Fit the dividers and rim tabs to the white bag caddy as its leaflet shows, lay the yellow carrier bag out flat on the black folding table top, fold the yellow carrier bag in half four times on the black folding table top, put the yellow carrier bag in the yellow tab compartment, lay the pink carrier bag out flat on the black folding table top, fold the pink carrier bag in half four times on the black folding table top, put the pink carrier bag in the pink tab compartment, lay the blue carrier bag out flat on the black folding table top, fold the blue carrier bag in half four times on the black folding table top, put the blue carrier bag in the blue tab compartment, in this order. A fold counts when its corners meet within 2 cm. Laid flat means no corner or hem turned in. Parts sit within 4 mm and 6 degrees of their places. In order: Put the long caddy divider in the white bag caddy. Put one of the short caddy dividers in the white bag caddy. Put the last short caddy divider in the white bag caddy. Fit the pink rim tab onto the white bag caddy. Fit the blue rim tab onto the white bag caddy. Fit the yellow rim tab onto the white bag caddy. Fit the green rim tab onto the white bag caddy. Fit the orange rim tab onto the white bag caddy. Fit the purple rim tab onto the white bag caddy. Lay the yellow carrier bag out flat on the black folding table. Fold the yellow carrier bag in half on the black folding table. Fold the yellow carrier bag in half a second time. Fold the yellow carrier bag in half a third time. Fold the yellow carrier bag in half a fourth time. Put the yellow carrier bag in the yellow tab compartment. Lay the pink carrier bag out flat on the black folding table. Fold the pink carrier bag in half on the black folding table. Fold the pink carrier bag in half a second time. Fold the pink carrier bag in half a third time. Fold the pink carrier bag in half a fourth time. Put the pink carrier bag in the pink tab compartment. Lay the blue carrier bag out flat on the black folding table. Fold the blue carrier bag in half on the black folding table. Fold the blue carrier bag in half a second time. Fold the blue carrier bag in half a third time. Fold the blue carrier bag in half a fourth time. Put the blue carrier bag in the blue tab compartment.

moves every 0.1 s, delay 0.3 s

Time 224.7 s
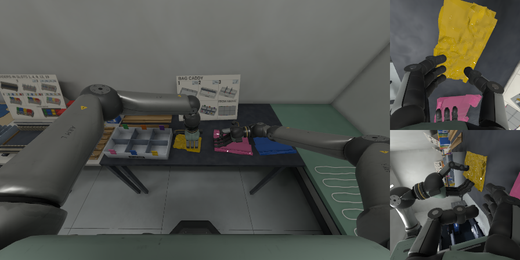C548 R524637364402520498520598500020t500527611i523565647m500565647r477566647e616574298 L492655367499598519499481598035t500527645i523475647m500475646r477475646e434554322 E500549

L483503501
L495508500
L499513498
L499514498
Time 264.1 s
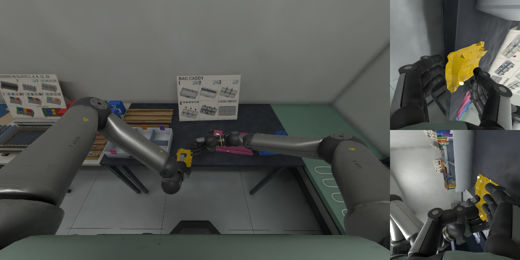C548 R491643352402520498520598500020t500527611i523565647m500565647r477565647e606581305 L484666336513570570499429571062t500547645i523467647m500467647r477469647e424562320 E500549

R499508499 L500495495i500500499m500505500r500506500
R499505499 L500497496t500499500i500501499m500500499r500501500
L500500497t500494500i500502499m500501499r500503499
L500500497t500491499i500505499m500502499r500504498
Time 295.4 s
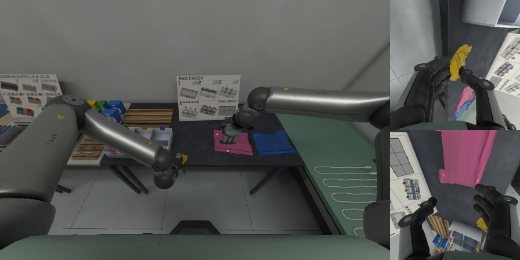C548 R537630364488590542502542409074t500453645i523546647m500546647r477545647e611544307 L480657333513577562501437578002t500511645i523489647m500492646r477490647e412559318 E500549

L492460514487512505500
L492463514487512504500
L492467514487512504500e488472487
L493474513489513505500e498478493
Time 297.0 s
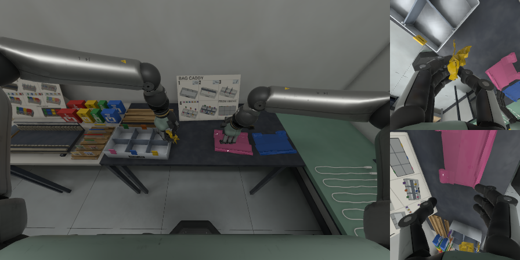C548 R537630364488590542502542409074t500453645i523546647m500546647r477545647e611544307 L469620351507600505580491560002t500511645i523489647m500491647r477490647e405519309 E500549

L483500503498515510500
L480500502498515510500e519491502
L477500502498514510500
L474502502498515511500
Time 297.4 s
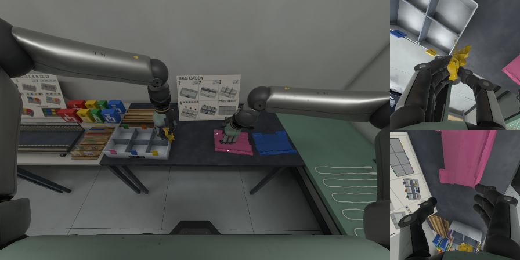C548 R537630364488590542502542409074t500453645i523546647m500546647r477545647e611544307 L463620353494600499592506539002t500511645i523489647m500491647r477490647e413516311 E500549

L472503501498515511500
L471503501498514510500
L470504500497514510500
L475504499498511508500
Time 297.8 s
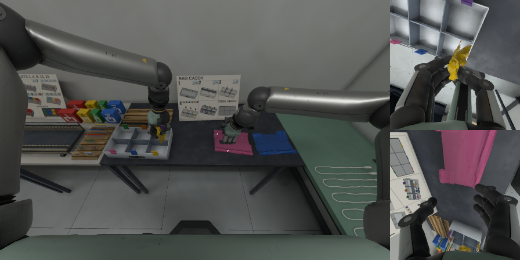C548 R537630364488590542502542409074t500453645i523546647m500546647r477545647e611544307 L452621354478598499596522517002t500511645i523489647m500491647r477490647e420513311 E500549

L487502498499506504500
hold
L500499499
hold
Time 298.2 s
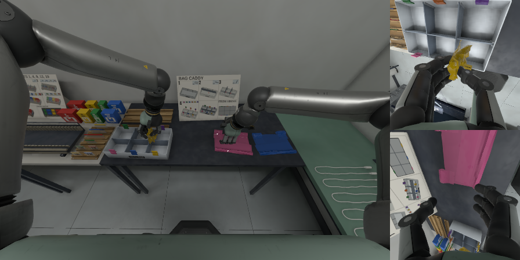C548 R537630364488590542502542409074t500453645i523546647m500546647r477545647e611544307 L442622354467594500594533500002t500511645i523489647m500491647r477490647e422511311 E500549

hold
L500509499497498506500
L501519499493496511500
L504523499491495513500
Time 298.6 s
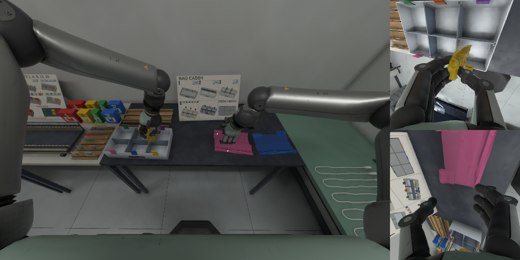C548 R537630364488590542502542409074t500453645i523546647m500546647r477545647e611544307 L441623354466594500594534498002t500511645i523489647m500491647r477490647e422511311 E500549

L503521500492495513500
L502521499493496511500
L501521498494497509500
L499521498497498506500
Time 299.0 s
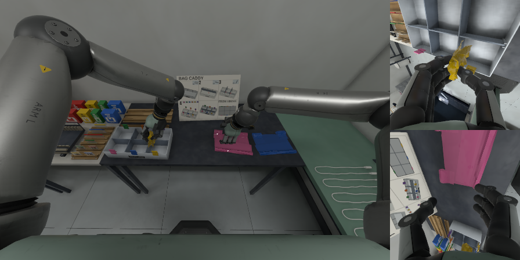C548 R537630364488590542502542409074t500453645i523546647m500546647r477545647e611544307 L442631354452587488588548499002t500511645i523489647m500491647r477490647e436520317 E500549

L498521499500500503500
L497519500501500502500
L497517499500500502500
L496512499501501503500
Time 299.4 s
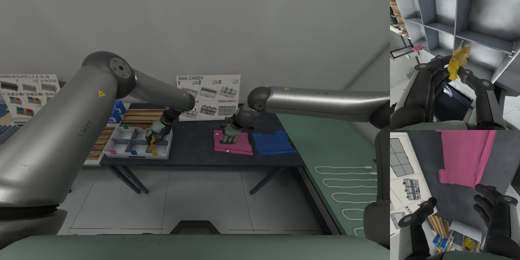C548 R537630364488590542502542409074t500453645i523546647m500546647r477545647e611544307 L442640354443579479581558499002t500511645i523489647m500491647r477490647e450534320 E500549

L494507499501501504500
L492504499501501504500
L492504500502501504500
L494504500502501502500
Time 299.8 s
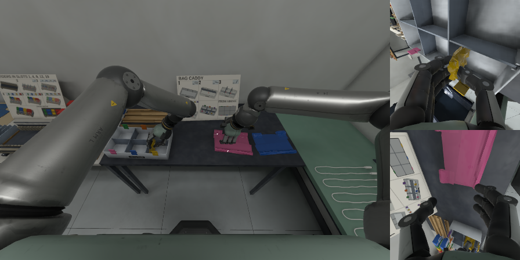C548 R537630364488590542502542409074t500453645i523546647m500546647r477545647e611544307 L440646354439577480579562498002t500511645i523489647m500491647r477490647e453541321 E500549

L498503500501501499500
L499502499501501496500
L500502499501501493500
L503501499501501491500
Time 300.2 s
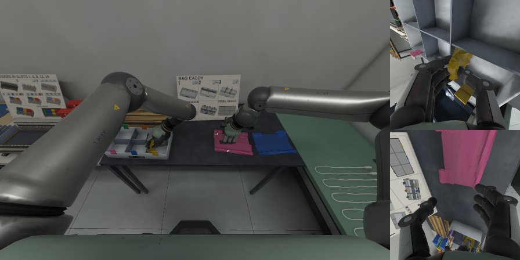C548 R537630364488590542502542409074t500453645i523546647m500546647r477545647e611544307 L438648354436575483576565499002t500511645i523489647m500491647r477490647e453545322 E500549

L505500498501500490500
L505500498501500490500
L505500499501500489500
L505501498500500489500
